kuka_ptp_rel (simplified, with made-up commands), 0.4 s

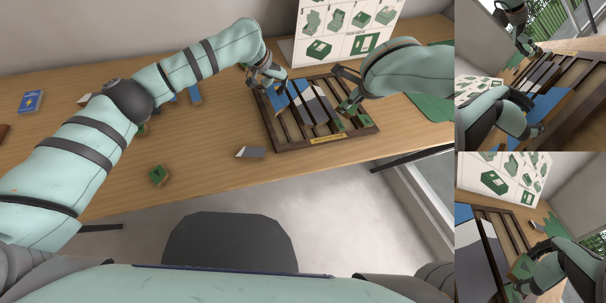R joints 100 85 -92 121 93 -104 147, 519 -344 877, 0 0 -100, 62 -78 0, 41, tips 12 12 105, 20 65 106, 6 66 105. L joints 88 20 -56 69 99 -70 3, 577 -124 861, 2 -6 -100, -25 97 -6, 25, tips 13 -20 104, 20 -58 105, 5 -58 105. Torso joints 154. Base. Camera 192 2 1241, 41 3 -91, 5 -100 -1

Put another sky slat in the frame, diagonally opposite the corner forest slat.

R: PTP_REL {A1 0.06, A2 -0.17, A3 -0.02, A4 0.01, A5 0.10, A6 -0.16, A7 0.22}
R: GRIP(26.5)
L: PTP_REL {A1 -0.13, A2 0.29, A3 0.04, A4 0.30, A5 0.07, A6 -0.05, A7 0.00}
L: GRIP(10.4)
